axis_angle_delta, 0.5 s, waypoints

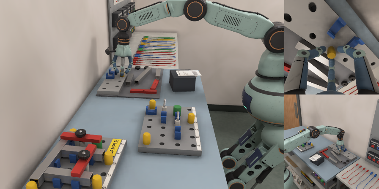R 686 -91 904, 8 1 -100, 18 -98 0, 36, tips 0 -26 147, 23 13 147, -23 13 147. Base. Camera 425 1221 1370, 11 -91 -41, -99 -12 0

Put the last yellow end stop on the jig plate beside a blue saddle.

position: 0.0 0.0 0.0; gripper: 0.7; thumb: 0.0 1.2 0.0; index: -0.7 -0.4 0.0; middle: 0.9 -0.5 0.0
base: 0.0 0.0 0.0
